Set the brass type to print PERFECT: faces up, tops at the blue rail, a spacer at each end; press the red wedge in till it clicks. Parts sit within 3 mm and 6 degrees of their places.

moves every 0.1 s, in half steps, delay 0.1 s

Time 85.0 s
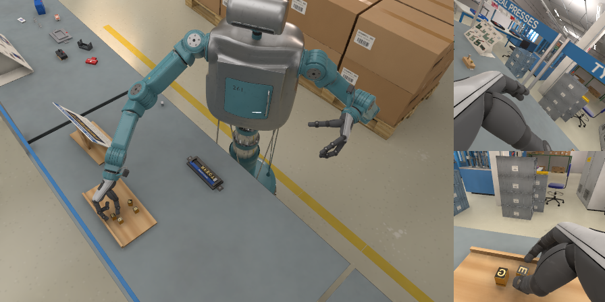C552 R396803403534579448416500445016t515525625i516568626m506544574e419748510 L578716430405525483480493598096t515512623i521394624m504394625e650756504

R500504500i500494500
R500504500t500506500i500494500
R500502500t500506500i500494500
Rt500504500i500493500
Rt500504498i500495498
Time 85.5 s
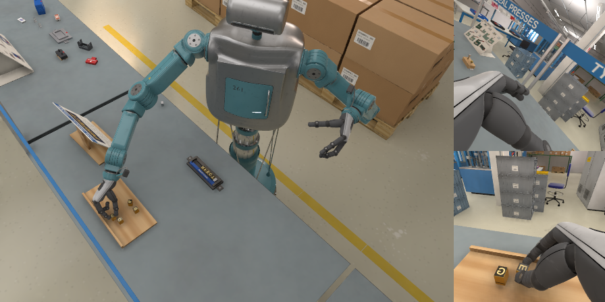C552 R396804403534579448416500445004t515533625i515561626m506544574e419749510 L578716430405524483480493598096t515512623i521394624m504394625e650756504

Rt501508497i502492497m500500497
Ri501493497
Rt501511497i502491497m500500497
R500498500i501491498m500500497
R500488500
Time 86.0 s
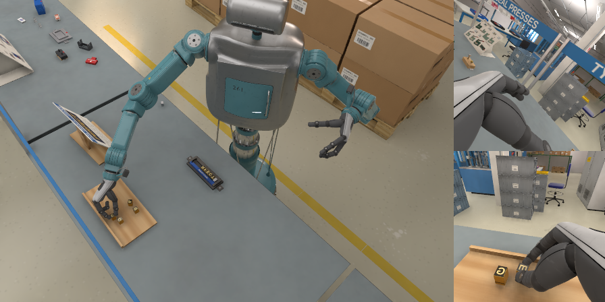C552 R396804403534579448416500445003t515533625i516560626m506544571e419749510 L578716430405525483480492598096t515512623i521394624m504394625e650756504

R500474500m500500497
R501454504
R506440513500504500500t501509498m500500497
R515452537500512500500
R526474561501520498500m500500497e463500572
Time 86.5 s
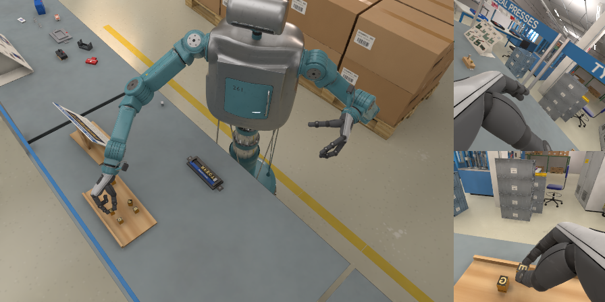C552 R397794405532579448415500447003t515534625i516560626m506544567e415746514 L578716430405525483480493598096t515512623i521394624m504394625e650756504

R537492590501526498500
R548498611500532500500
R553500621500536500500
R551502618500538500500e484498573
R545516606501534498500
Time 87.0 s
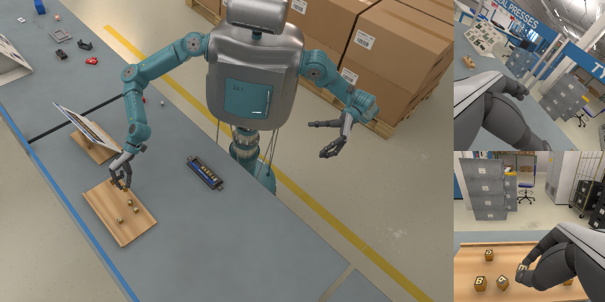C552 R407791431516579441404499473003t515533625i516560626m506544565e407748536 L578716430405524483481493598096t515512623i521394624m504394625e650756504

R537532586501528498500
R525548557503518499500
R513556530503508499500
R505546510
R501528503
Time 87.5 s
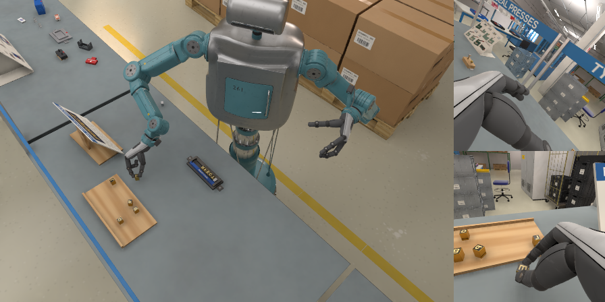C552 R413801447506579439400500490003t515533625i516560626m506544565e407751545 L578716430405524483480492598096t515512623i521394624m504394625e650756504

hold
R502504501
hold
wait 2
R500502500
R500506500
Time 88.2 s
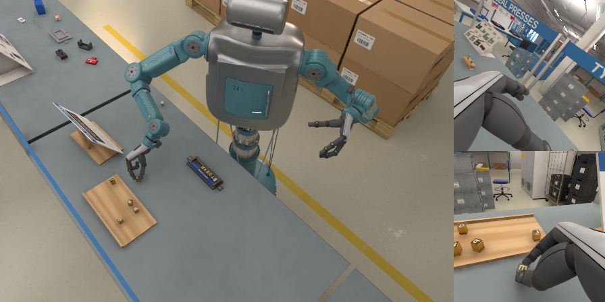C552 R414804448506579439400500490003t515533625i516560626m506544565e408753545 L578716430405525483480493598096t515512623i521394624m504394625e650756504

R500508500
R500508500
R499506502
R499504502
R498504499
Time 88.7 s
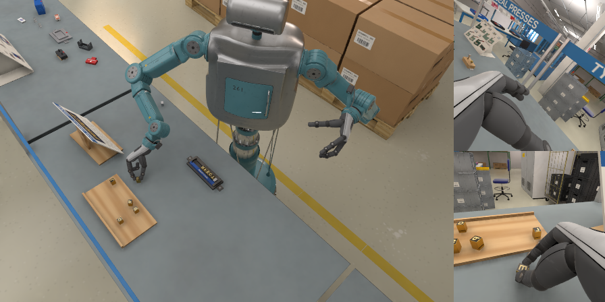C552 R414806448506579439400500490003t515533625i516560626m506544565e409753545 L578716430405525483480492598096t515512623i521394624m504394625e650756504

hold
R500500500
hold
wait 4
Rt500508498m500500499
Rt500504499i500496499
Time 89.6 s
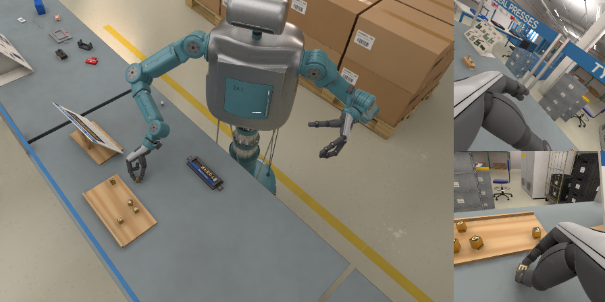C552 R413806448506579439400500490003t515533625i516560626m506544565e409753545 L578716430405525483480492598096t515512623i521394624m504394625e650756504

Rt500499500i500501500m500500501
Rm500500501
Rt500498500i500502500
Rt500498500i499502500
Rt500496500i499504500
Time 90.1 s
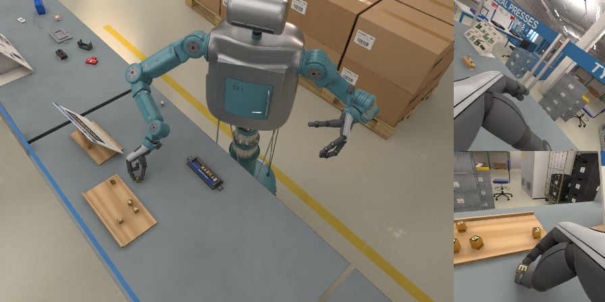C552 R413806448506579439400500490006t515531625i516561626m506544566e409753545 L578716430405525483480493598096t515512623i521394624m504394625e650756504

Rt500492499i499508499m500500502
Rt500495499i500507499
Ri500504499m500498505
hold
Rm500499504
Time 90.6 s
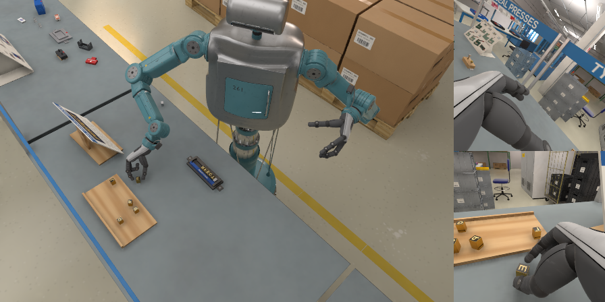C552 R413806448506579439400500490016t515525624i515569625m506544568e409753545 L578716430405525483480493598096t515512623i521394624m504394625e650756504

hold
R502490501m500500502
R501478503m500500502
R498458518
R496442539m500501502
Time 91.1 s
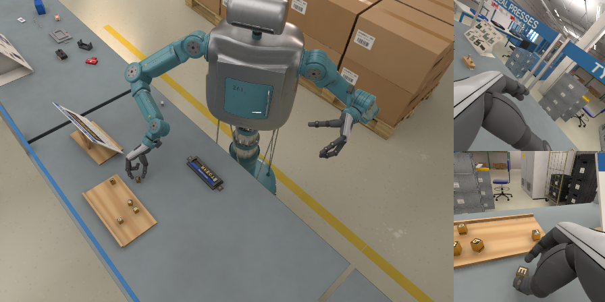C552 R414803448506579439400500490015t515525624i515569625m506542573e408753546 L578716430405525483480492598096t515512623i521394624m504394625e650756504

R494452561
R494476574
R496492564
R495498540
R498500518
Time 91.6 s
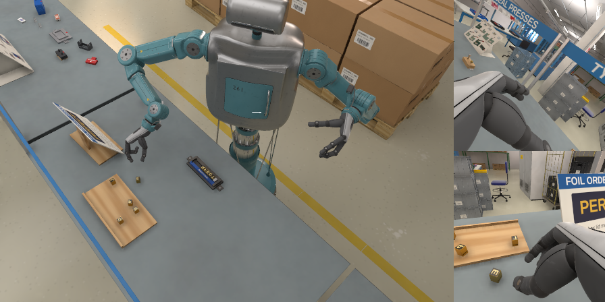C552 R412794464506579439400500490016t515525624i515569625m506543574e402738556 L578716430405524483481493598096t515512623i521394624m504394625e650756504

hold
hold
R500490500t500499500i500501500
R500476500
R500446500
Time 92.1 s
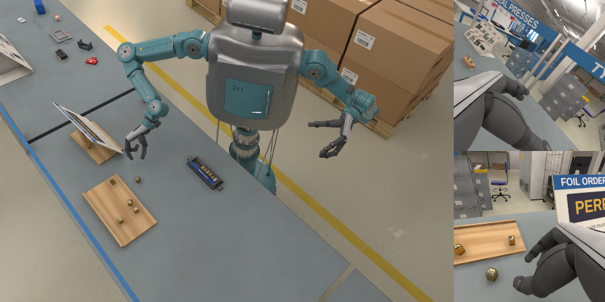C552 R412793465506579439400500490016t515525624i515569625m506543574e401736558 L578716430405525483480492598096t515512623i521394624m504394625e650756504

R500420500
R500410500
R500420500
R500448500
R500476500
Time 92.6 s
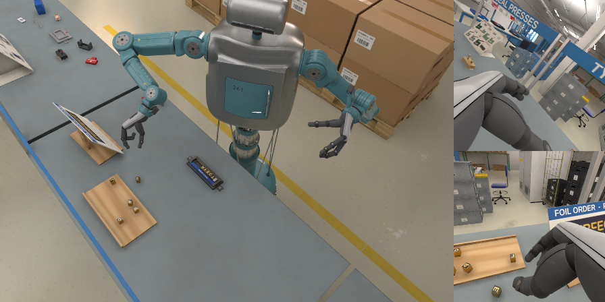C552 R412773465506579439400500490017t515524624i515570625m506543574e399724559 L578716430405524483480493598096t515512623i521394624m504394625e650756504

hold
hold
hold
B501503498
B503510492
B506521483
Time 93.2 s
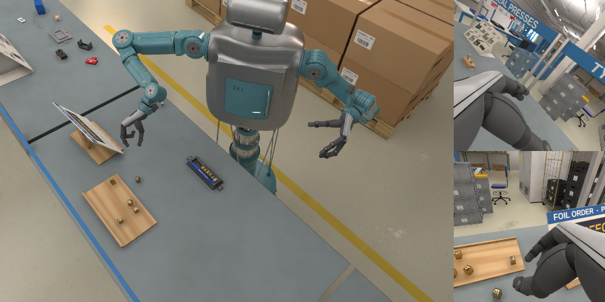C552 R412772465506579439400500491017t515524624i515570625m506543574e399722559 L578716430405525483481493598096t515512623i521394624m504394625e650756503

B509533474
B512543467
B515550461
B517555457
B518559453
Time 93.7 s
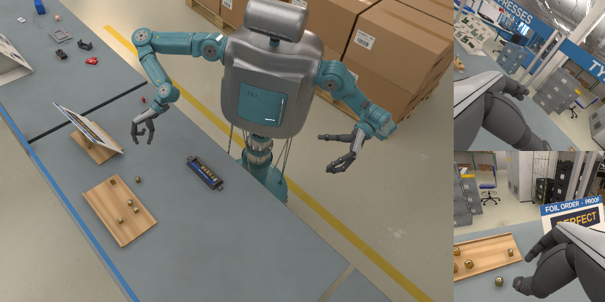C552 R423772469499579438400500502017t515524624i515570625m506543574e418722563 L583716414403525495493493599096t515512623i521394624m504394625e662756481

R501500498 B519561451
B519561452
B518558454
B517553458
B514547463
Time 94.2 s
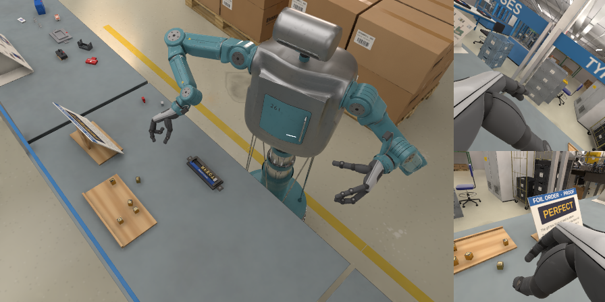C552 R439772471487579440402500521017t515524624i515570625m506543574e451722565 L587716387404524513511492599096t515512623i521394624m504394625e676756440

B511539469
B509529476
B506518485
B502508494
hold
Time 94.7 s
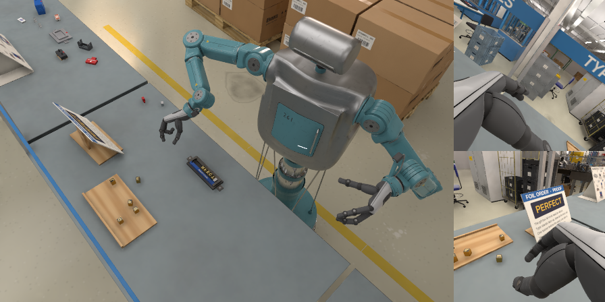C552 R447772471482579441405500530017t515524624i515570625m506543574e471723563 L587716374405524522520492598096t515512623i521394624m504394625e681756414

hold
hold
hold
hold
hold
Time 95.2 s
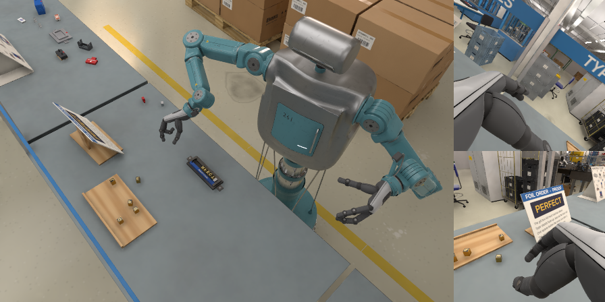C552 R447772471482579441404500530017t515524624i515570625m506543574e471723563 L587716374405525521520492598096t515512623i521394624m504394625e681756414

R498500499503496499500
R495502496504492499500
R487506489513482498500
R480510485523470495500
R473512479529458495500
R472514476532452498500
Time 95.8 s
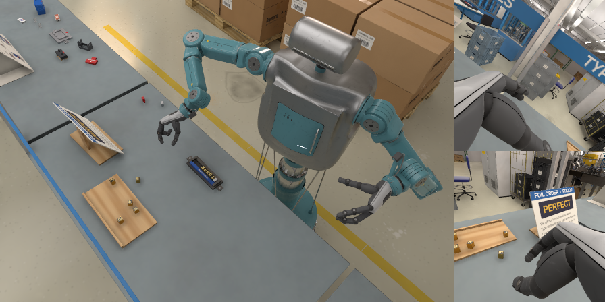C552 R445773469491585447401500517017t515524624i515570625m506543574e471722562 L587716374405524521520493598096t515512623i521394624m504394625e681756414

R471516473534450501500
R471518473534448505500
R473518472535448508500
R475518473534448511500
R477518473533448515500
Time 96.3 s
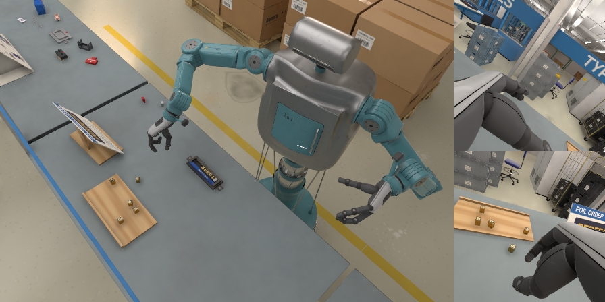C552 R438778464507597476404500472017t515524624i515570625m506543574e469731555 L587716374405525521520493598096t515512623i521394624m504394625e681756414

R477518475532448517500
R478520476529448520500
R478520476528448524500
R478520476525450525500
R480520477523450527500
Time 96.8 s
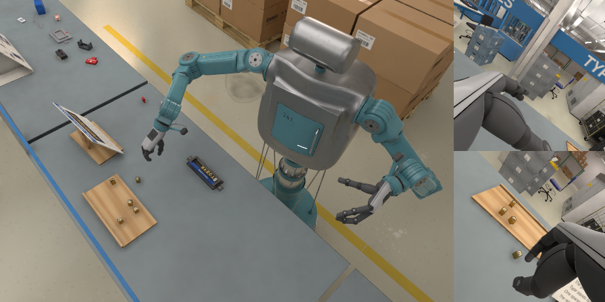C552 R432783458495600505427500431017t515524624i515570625m506543574e467737544 L587716374405525521520493598096t515512623i521394624m504394625e681756414

R482522477520448530500
R482522479516448533500
R481522481514450534500
R480522483512450534500
R482522484510450535500
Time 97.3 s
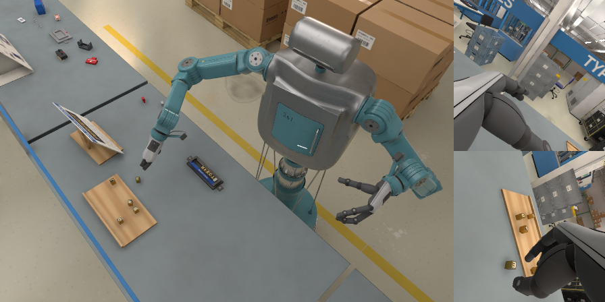C552 R426789452463592513466500406017t515524624i515570625m506543574e467740539 L587716374405525521520493598096t515512623i521394624m504394625e681756414

R482522485506450534500
R483520488503454530500
R485518489499462527500
R490512492498476518500
R494506498499488508500
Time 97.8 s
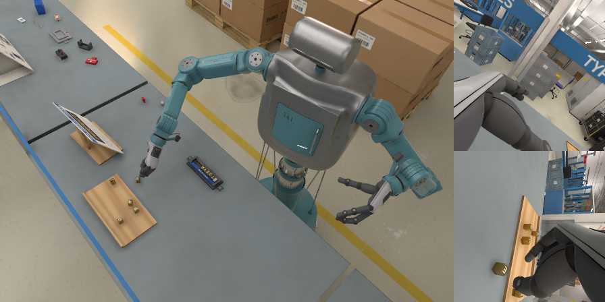C552 R420794448436577495508500400017t515524624i515570625m506543574e467740541 L587716374405525521520493598096t515512623i521394624m504394625e681756414

R498502499499494502500
hold
hold
R494508500
R488518498
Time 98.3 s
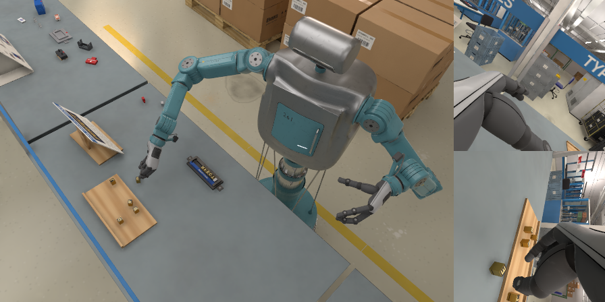C552 R419794447434574491514500401017t515524624i515570625m506543574e467740542 L587716374405525521520493598096t515512623i521394624m504394625e681756414

R480538496
R477550494
R484542497
R494526498
R500512500
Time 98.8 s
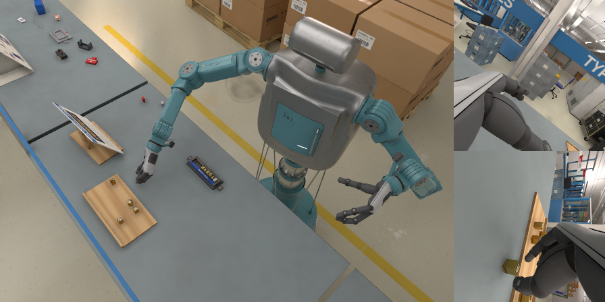C552 R415803446434575491514500401017t515524624i515570625m506543574e468744537 L587716374405525521520492598096t515512623i521394624m504394625e681756414

hold
hold
hold
R498502499t501505500i500495500
R498504499
R500504500i500495500
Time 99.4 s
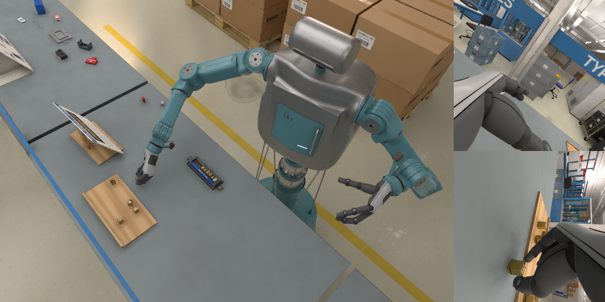C552 R414805446434575491514500401014t515526624i515568625m506543574e468745537 L587716374405525521520493598096t515512623i521394624m504394625e681756414

R500504500t500504500i500495500
Rt500503500i500495500
Rt500503500i501495500
Rt500504500i501494500
Rt500501499i500497499
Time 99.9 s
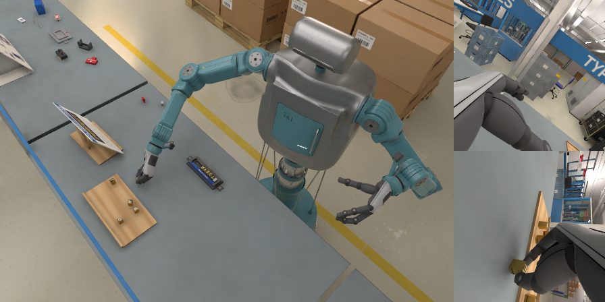C552 R414806446434575491514500401007t515531624i516561626m506543574e469745536 L587716374405525521520492598096t515512623i521394624m504394625e681756414

Rt500505498i500494498m500500498
R499494502t501506498m500500497
R500480500t501508498i501494498e494484504
R502458501499502502500m500500497e492478512
R508436503500508500500m500500497
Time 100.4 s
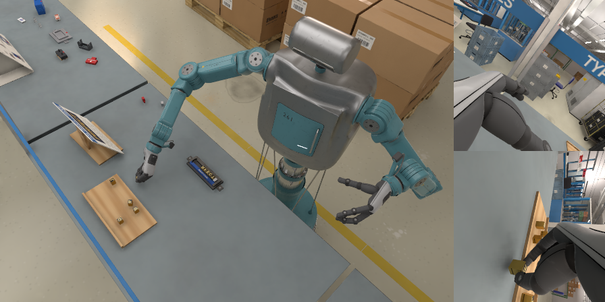C552 R414803446434574491513500401005t516531624i516560625m507543572e468744537 L587716374405525521520493598096t515512623i521394624m504394625e681756414

R528436505501520498500t500507499m500500497
R553456507501538498500
R573480514502554501500m500500497
R589492517499564502500
R599498520499566502500
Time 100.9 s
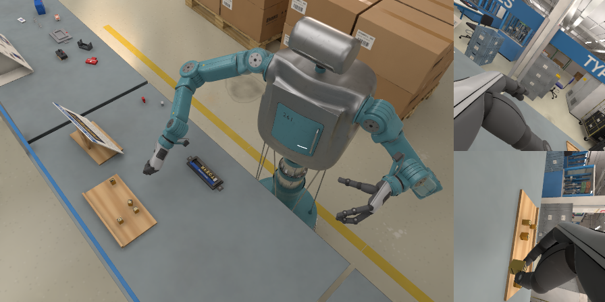C552 R427792449435575512483501402005t515531624i516560625m507544568e469744539 L587716374405525521520493598096t515512623i521394624m504394625e681756414

R601500521499560502500m500501498
R602500523500552500500
R603502526503546499500
R590502521503536499500e526536454
R566502516502522501500
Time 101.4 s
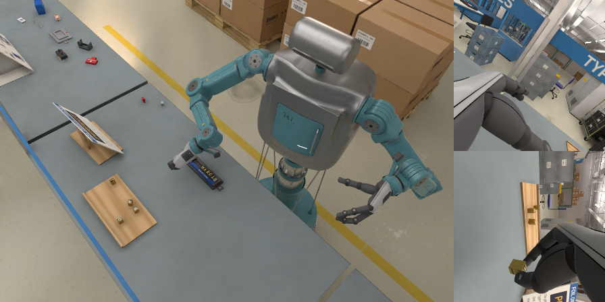C552 R453791457447575540438499421006t515531624i516560625m507545565e476759528 L587716374405525521520493598096t515512623i521394624m504394625e681756414

R547502511502512501500
R541502509503510499500
R545498498500506500500e561562482
R550502508500508500500e613602489
R562506523503512499500e642606492
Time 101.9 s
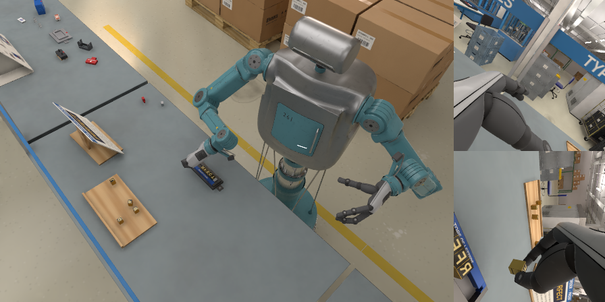C552 R466791459452575545431499428006t515531624i516560625m507545565e483767523 L587716374405525521520492598096t515512623i521394624m504394625e681756414

R561514526502510501500e628576496
R543528516502506501500e593544506
R521536507e559524511
R508532501e537512510
R503522499e521508507
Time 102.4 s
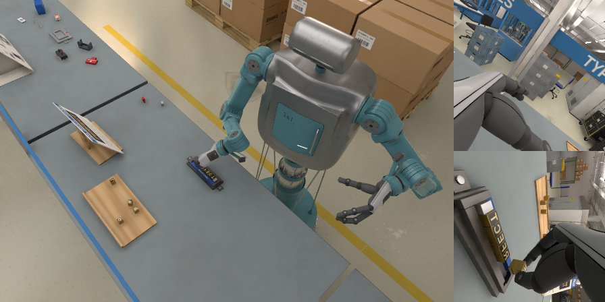C552 R477797464455575549426500433006t515531624i516560625m507545565e511785524 L587716374405525521520493598096t515512623i521394624m504394625e681756414

R500510500
R500504500
hold
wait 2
R503500497500502500500
R504502495499504497500e519504487
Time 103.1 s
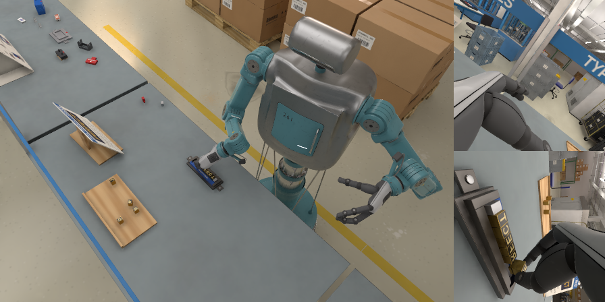C552 R478799464455575549426500433006t515531624i516560625m507545565e514786525 L587716374405525521520493598096t515512623i521394624m504394625e681756414

R504502495499504497500e527506490
Re523506495
R503502499
R500506500
R501508498
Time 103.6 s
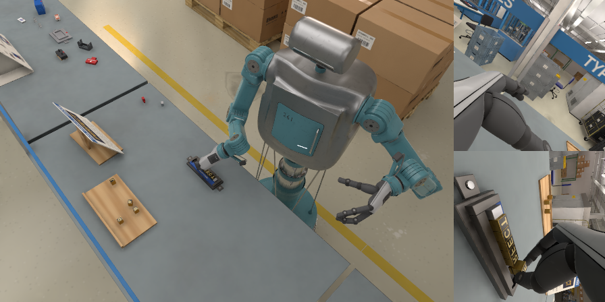C552 R478800463457575550425501434006t515531624i516560625m507545565e518787523 L587716374405525521520492598096t515512623i521394624m504394625e681756414

R503508499
R503510497
R503510497
R503506497
R501502498
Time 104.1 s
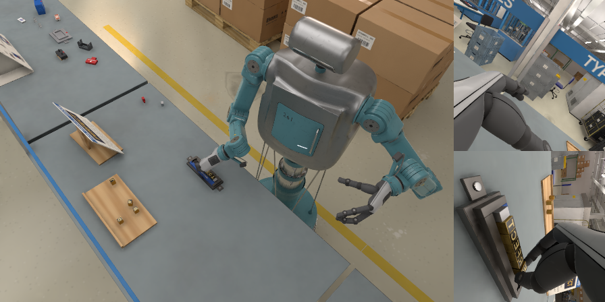C552 R479802462457575550425501434006t515531624i516560625m507545565e519787523 L587716374405525521520493598096t515512623i521394624m504394625e681756414

hold
R500500500
hold
hold
R500500500498500499500t500504499i500497499
